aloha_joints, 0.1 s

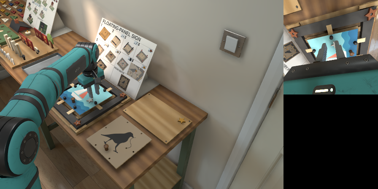R joints 31 6 100 0 74 -52, 614 -338 896, 0 0 -100, -35 94 -1, 26. Base. Camera -246 -197 1642, 68 -31 -67, -41 -91 0
[0.548, 0.100, 1.745, -0.002, 1.289, -0.909, 0.24, 0.000, 0.000, 0.000]

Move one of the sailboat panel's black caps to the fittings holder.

[0.547, 0.099, 1.752, -0.002, 1.283, -0.908, 0.24, 0.000, 0.000, 0.000]
